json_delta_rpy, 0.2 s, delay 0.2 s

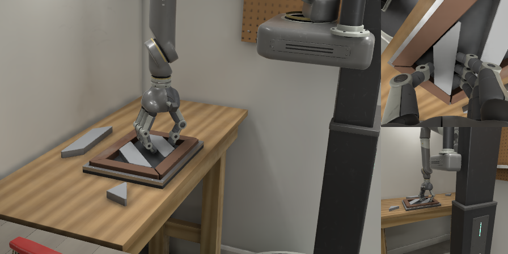R 449 93 40, 0 0 -100, 71 71 0, 46, tips 0 -36 175, 30 33 178, 0 33 178, -30 33 178. Camera -153 1428 639, 33 -87 -35, -93 -36 3

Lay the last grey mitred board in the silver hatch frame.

{"arm": {"position": {"x": 0.1, "y": 0.2, "z": 4.3}, "grip": 0.35, "thumb": {"thumb_x": 0.0, "thumb_y": -3.3, "thumb_z": 0.1}, "index": {"index_x": 0.0, "index_y": 3.1, "index_z": -0.1}, "middle": {"middle_x": 0.0, "middle_y": 3.1, "middle_z": -0.1}, "ring": {"ring_x": 0.0, "ring_y": 3.1, "ring_z": 0.0}}}
